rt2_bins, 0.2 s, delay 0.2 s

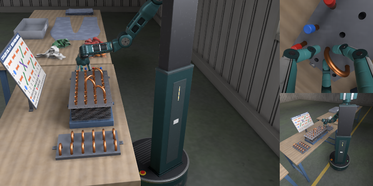R 421 364 42, 24 -6 -97, -92 31 -25, 29, tips 0 -23 152, 20 12 152, -20 11 152. Base. Camera -1284 1243 869, 68 -57 -46, -62 -78 3

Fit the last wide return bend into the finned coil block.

0 128 128 128 128 128 128 220 128 132 128 124 126 128 131 127 128 128 128 128
